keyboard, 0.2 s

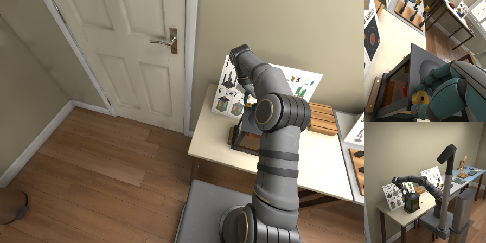R 288 552 459, 0 100 0, 67 1 -74, 20, tips 11 22 104, 21 53 105, 5 56 106. Base. Head 16 56. Camera 748, 0 83 56, 100 0 0

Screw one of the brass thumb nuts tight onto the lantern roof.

> f1 e2 z2 thumb -1 -2 0 index 0 3 0 middle 0 1 -1
